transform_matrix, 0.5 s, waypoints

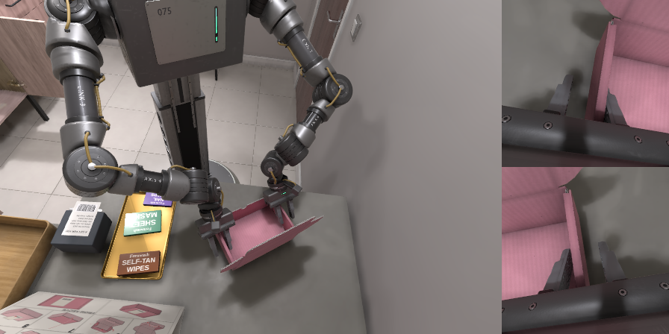R 590 -120 41, 61 -3 -79, 1 -100 4, 38. L 592 126 40, 61 2 -79, -2 -100 -5, 36. Base. Camera 832 -240 874, -47 35 -81, 49 87 9
right matrix: 0.789 0.008 0.615 0.590 0.033 -0.999 -0.029 -0.120 0.614 0.043 -0.788 0.041; gripper: 0.038
left matrix: 0.791 -0.023 0.612 0.592 -0.046 -0.999 0.022 0.126 0.611 -0.046 -0.791 0.040; gripper: 0.036
base: 0.000 0.000 0.000

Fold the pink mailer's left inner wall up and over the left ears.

right matrix: 0.788 -0.002 0.616 0.591 0.040 -0.998 -0.054 -0.131 0.615 0.067 -0.786 0.041; gripper: 0.036
left matrix: 0.789 -0.013 0.614 0.594 -0.053 -0.997 0.047 0.138 0.612 -0.070 -0.788 0.040; gripper: 0.034
